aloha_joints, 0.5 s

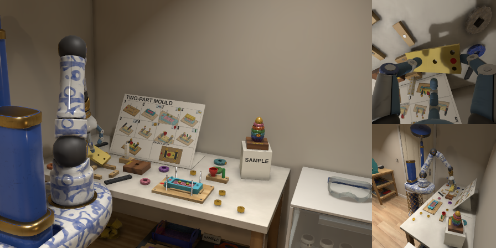R joints -29 19 4 118 -22 33 15, 457 205 87, 27 -4 -96, 78 60 19, 72, tips 0 -36 146, 50 36 146, -30 17 145. Torso joints 533. Base. Camera -926 -797 708, 89 36 -29, 39 -92 4
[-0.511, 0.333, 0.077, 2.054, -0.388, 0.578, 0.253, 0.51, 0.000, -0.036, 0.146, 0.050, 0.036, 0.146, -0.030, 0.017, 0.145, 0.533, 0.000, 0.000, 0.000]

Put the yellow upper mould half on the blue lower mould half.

[-0.677, 0.494, 0.017, 1.922, -0.557, 0.754, 0.391, 0.40, 0.000, -0.037, 0.146, 0.028, 0.016, 0.145, -0.028, 0.017, 0.145, 0.533, 0.000, 0.000, -0.001]
